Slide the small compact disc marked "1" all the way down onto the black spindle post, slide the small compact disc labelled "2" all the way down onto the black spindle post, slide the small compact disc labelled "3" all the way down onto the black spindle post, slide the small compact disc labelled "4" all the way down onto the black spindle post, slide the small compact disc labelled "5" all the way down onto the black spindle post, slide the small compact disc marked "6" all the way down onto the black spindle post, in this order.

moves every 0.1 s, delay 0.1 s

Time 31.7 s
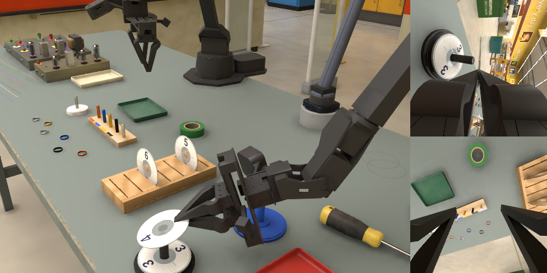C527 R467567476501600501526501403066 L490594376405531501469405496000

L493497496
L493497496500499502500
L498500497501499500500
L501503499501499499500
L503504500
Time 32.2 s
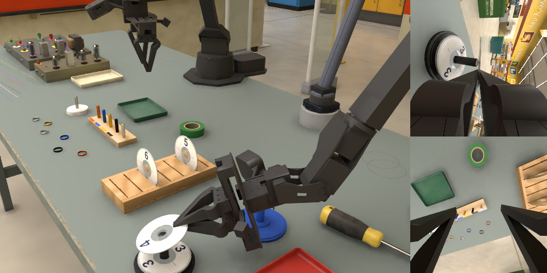C527 R467567476501600501526501403066 L489596375405532501468405496000

L503505500501500499500
L502504500500500499500
hold
hold
L500499499500500500514
L499498499
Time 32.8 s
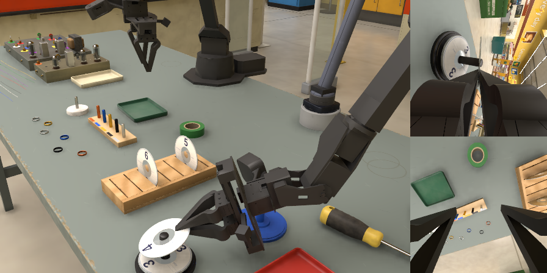C527 R467567476501600501526501403066 L490597375406533501467406496000

L496494499501499496500
L494491499501499490500
L494491500500498484500
L497489501499499481500
L510489505499499484500
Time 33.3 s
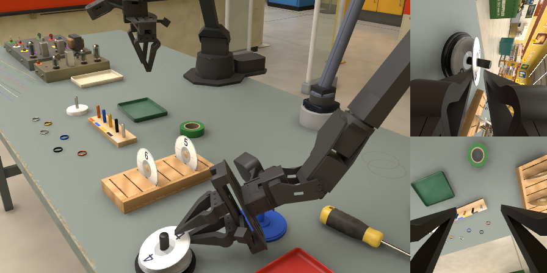C527 R467567476501600501526501403066 L491600375411546500454411494014

L520485508500499489503
L515466510503497495500
L506451513508493497500
L497449520514487494500
L491454531519484491500
